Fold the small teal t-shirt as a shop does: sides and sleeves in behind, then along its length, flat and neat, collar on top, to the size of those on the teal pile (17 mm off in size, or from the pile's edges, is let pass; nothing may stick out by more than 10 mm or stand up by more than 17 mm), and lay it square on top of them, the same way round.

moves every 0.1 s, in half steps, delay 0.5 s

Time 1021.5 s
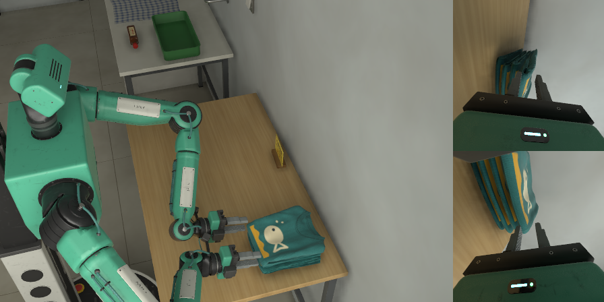C543 R516833480594521525521402505030e461780382 L507832513594521525521402505030e459769577

R488486499497500506500 L486486498497498506500
R488478499497500510500 L488478499497500510500
R490472499497500512500 L490474499497500512500
R492468501496500514500 L494470501496500514500
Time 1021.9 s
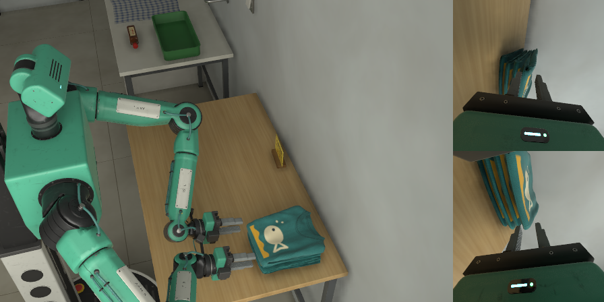C543 R512833479594521525521402505030e460781381 L503832512594521525521402505030e459770576

R496466502496500516500 L496466502496500516500
R502462502496500520500 L502460502496500520500e505464525
R506456503493500523500 L508456503493500521500e505460527
R509454505493500525500e519452496 L511454505493500523500
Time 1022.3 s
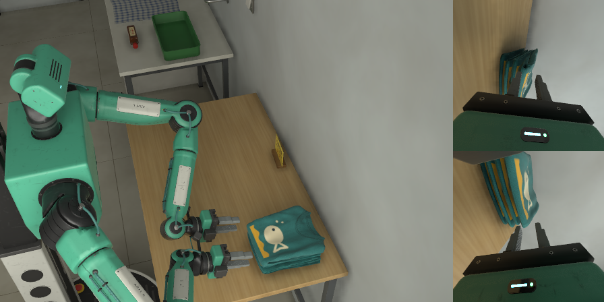C543 R510829478593528525527404507030e459778379 L501828511593528525527404507030e459767578

R513456506493500525500 L513456506493500525500
R517456508493500525500 L517456508493500527500
R517460508493500525500 L519462508493500525500
R521464509493500525500 L523462509493500523500
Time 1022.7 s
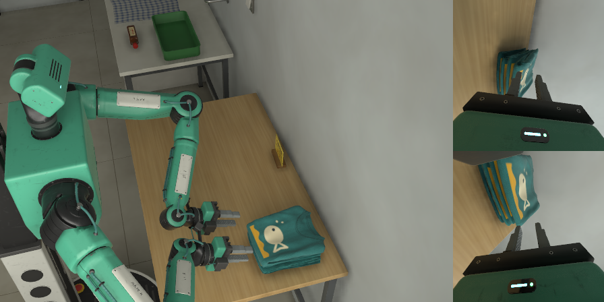C543 R510822478588541523540409510030e460771377 L501821511588541524540409510030e460761584

R525468509495500526500 L525468507493500523500
R527470509495500524500 L529470510493500521500
R529474510495498522500 L531474510493500521500
R531478510494500517500 L531478512494500519500
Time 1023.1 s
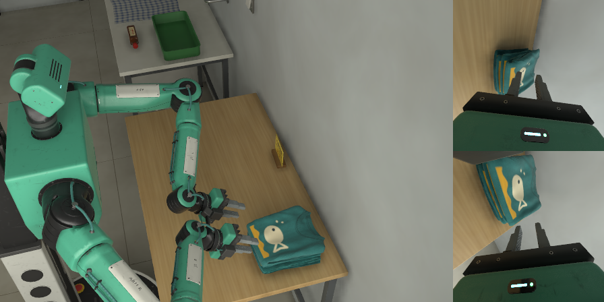C543 R514813479579558521556418515030e464762377 L505812512578558521556419515030e460754590

R529482510494500515500 L531480510496500516500
R527484509496500516500 L529484510496500514500
R525484509498500514500e518482518 L525486509497500512500
R521488509499500510500e516482516 L521488509497500510500
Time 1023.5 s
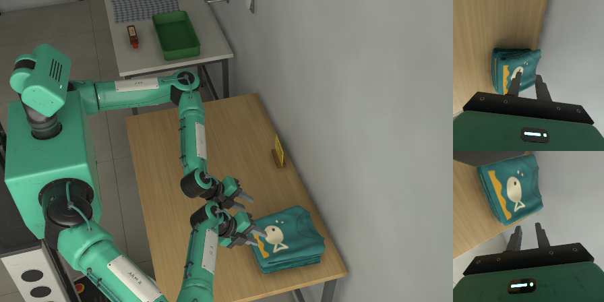C543 R520807481568571518569430518030e468756380 L511806514568571518569430518030e459750595

R515490506497500508500e514488516 L517492508497500508500
R508494503
hold
hold
